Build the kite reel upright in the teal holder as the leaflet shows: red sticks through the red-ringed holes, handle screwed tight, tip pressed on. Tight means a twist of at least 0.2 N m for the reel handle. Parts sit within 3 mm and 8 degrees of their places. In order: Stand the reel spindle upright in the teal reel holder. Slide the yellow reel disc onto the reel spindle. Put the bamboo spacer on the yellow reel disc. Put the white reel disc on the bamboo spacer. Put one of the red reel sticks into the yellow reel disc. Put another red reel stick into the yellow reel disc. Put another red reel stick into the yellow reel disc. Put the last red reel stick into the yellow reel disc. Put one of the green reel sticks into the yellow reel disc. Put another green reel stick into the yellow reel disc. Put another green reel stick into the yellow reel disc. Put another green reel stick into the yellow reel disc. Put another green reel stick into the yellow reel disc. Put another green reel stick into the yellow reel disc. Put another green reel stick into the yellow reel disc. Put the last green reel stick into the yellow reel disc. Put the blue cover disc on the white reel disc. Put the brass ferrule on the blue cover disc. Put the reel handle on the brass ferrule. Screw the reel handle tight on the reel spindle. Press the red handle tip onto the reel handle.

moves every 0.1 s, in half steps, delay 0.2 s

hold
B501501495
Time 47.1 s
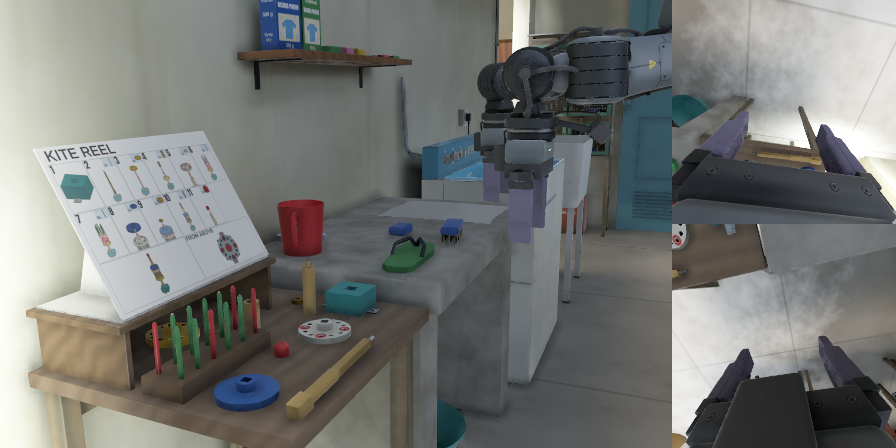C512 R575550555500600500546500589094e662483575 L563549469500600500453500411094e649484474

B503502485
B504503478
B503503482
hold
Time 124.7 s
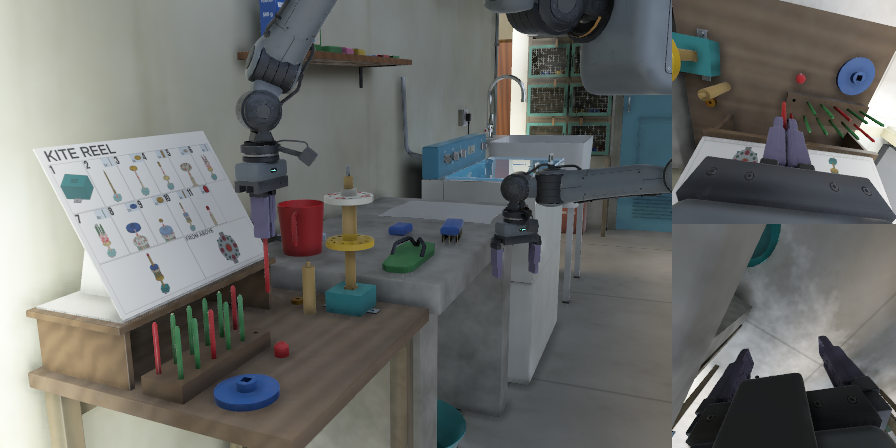C512 R605611627500600500595500531094e682545580 L465557525500600500454500411006e512430504

L553434556500498500500
L555432556
L555432556
L553434556e529460506
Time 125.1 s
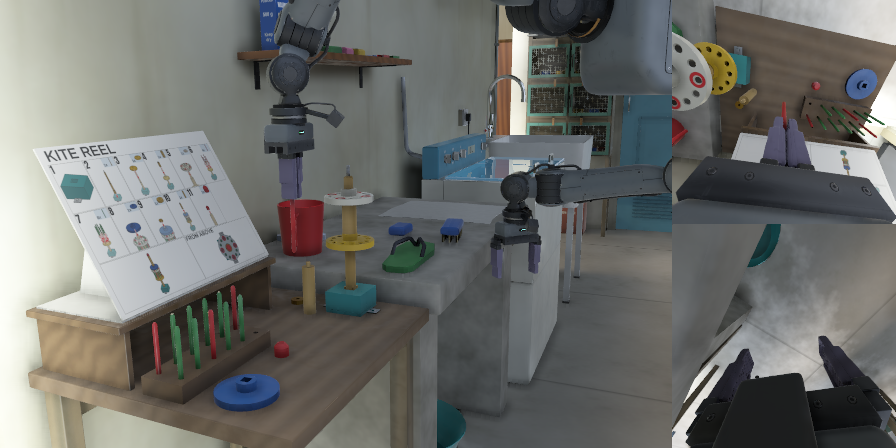C512 R605611627500600500595500531094e682545580 L477543538499600500454500411006e519418503

L555434558e523474498
L553436556e515492483
L547446550e502510478
L539462540e495514486
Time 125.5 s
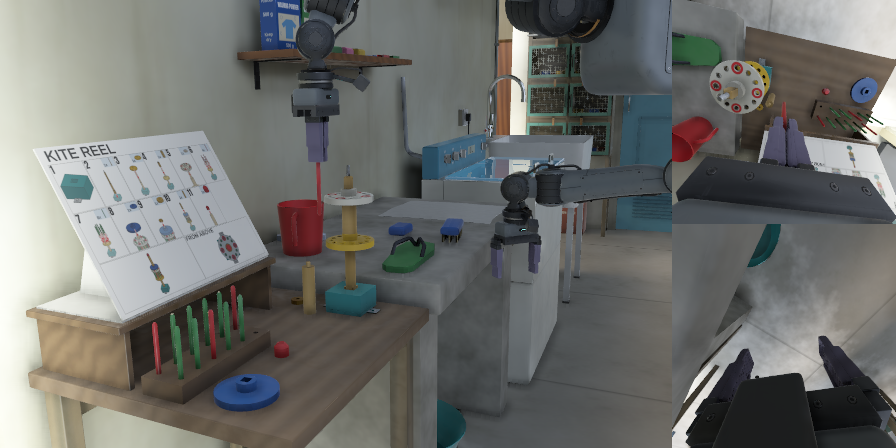C512 R605611627500600500595500531094e682545580 L489528550499600500454500411006e525410502

L523490523e492512500
L508512508
L501514502
hold
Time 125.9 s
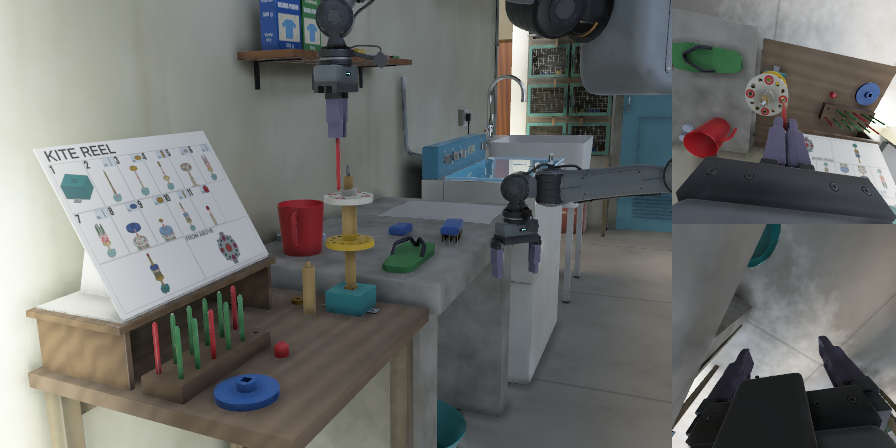C512 R605611627500600500595500531094e682545580 L498519559499600500454500411006e525412499

hold
hold
L500504500
L498510499499500498500
L498516499
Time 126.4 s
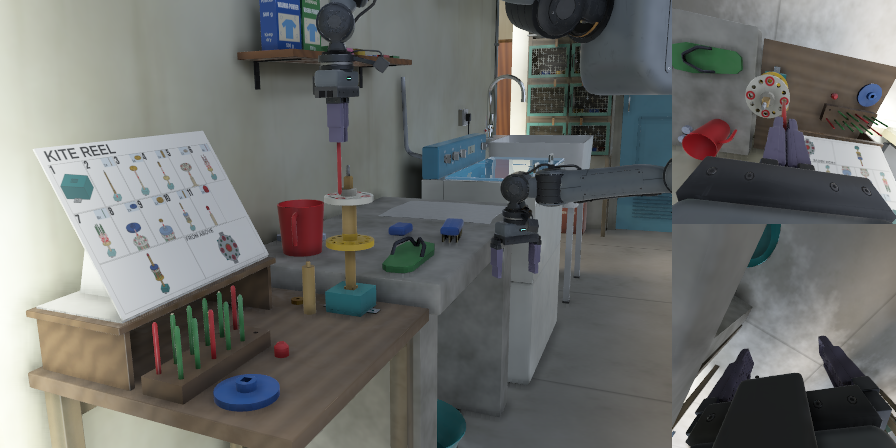C512 R605611627500600500595500531094e682545580 L498521559500600500454500411006e524413499

L500524500
L500544500
L500566500
L501578498
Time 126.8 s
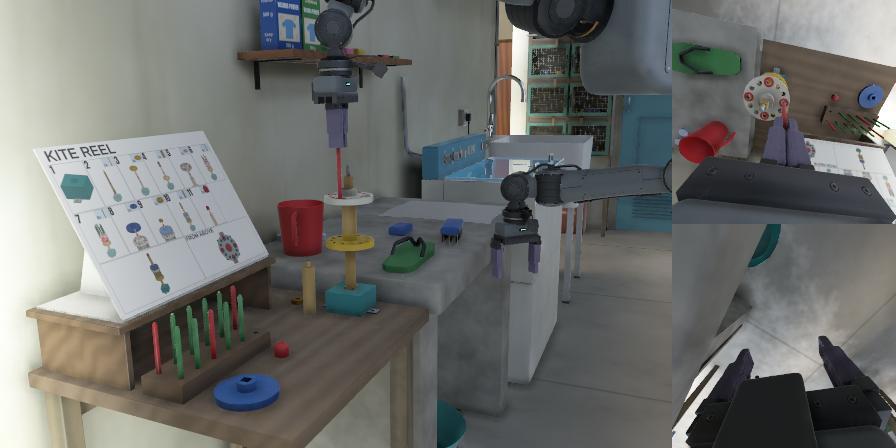C512 R605611627500600500595500531094e682545580 L498524559501600499454500411006e522415500

L500578500
L500564500
L500544500
L500528500
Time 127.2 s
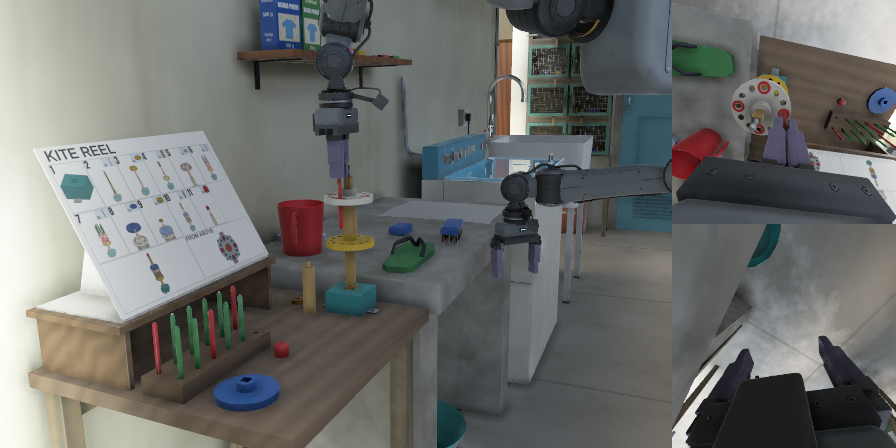C512 R605611627500600500595500531094e682545580 L498541559501600499454500411006e515424503

L500516500
L500508500
L500502500
hold
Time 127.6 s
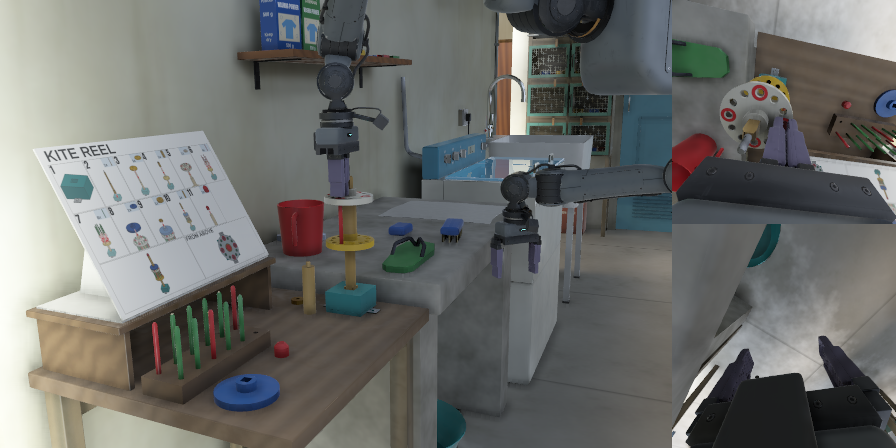C512 R605611627500600500595500531094e682545580 L498548559501600500454500411006e512429504

hold
L500500500500500500511
hold
hold
hold
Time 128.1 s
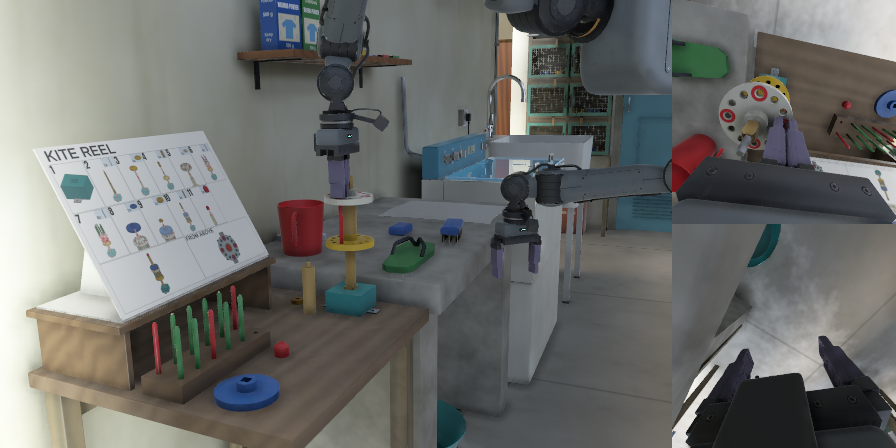C512 R605611627500600500595500531094e682545580 L498548559501600500454500411006e512429504

hold
hold
L500496500
L499480498
L491468494499500502503
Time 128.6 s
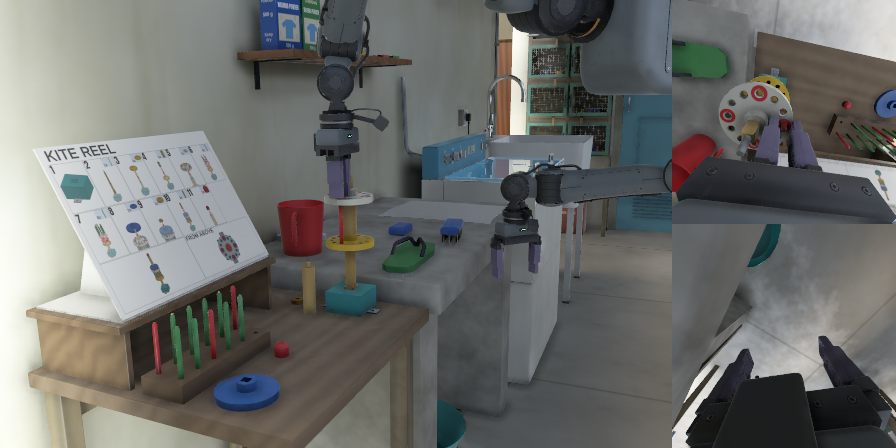C512 R605611627500600500595500531094e682545580 L498548559501600500454500411017e512429504

L464486474e514476495
L434512453500500500506e507490498
L419526441e499504498
L417532438500500500508e492514498
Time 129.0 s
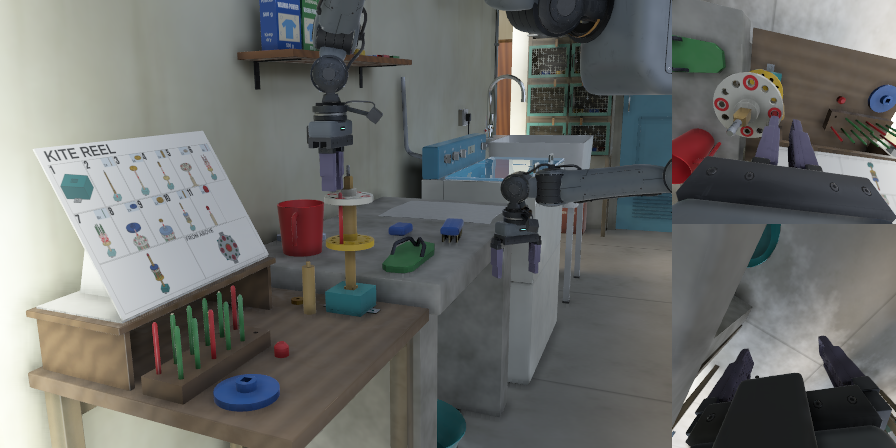C512 R605611627500600500595500531094e682545580 L492545555500600499454499411017e514425503

L419538441e487524503
L422544444
L428552445
L431560448
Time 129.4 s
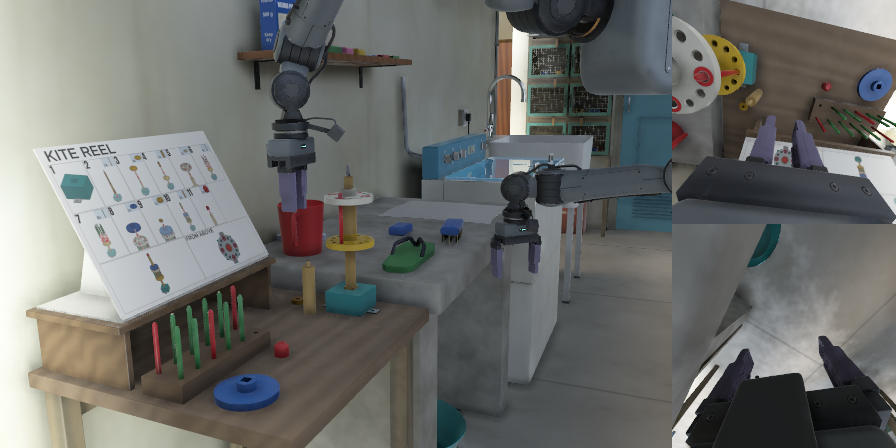C512 R605611627500600500595500531094e682545580 L474553542500600499454500411025e512428504

L431564450502502501500
L432564451
L436564454
L444564462
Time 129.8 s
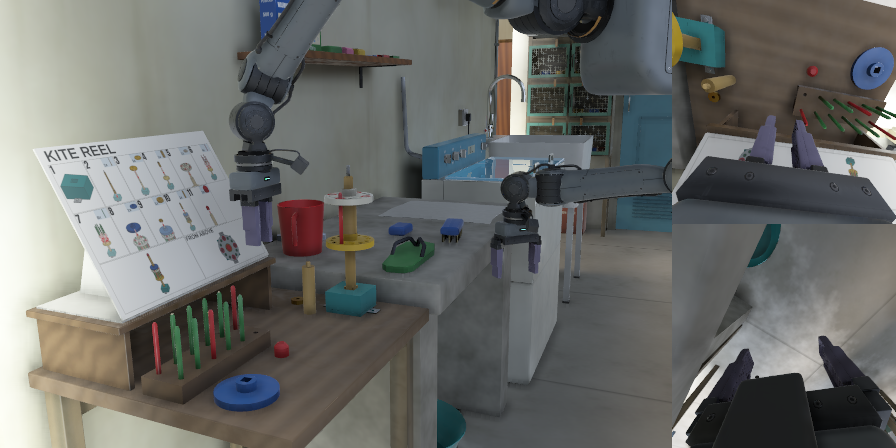C512 R605611627500600500595500531094e682545580 L458566530501600500454501411025e507440505

L467558477
L488550491
L496536499
L499524502
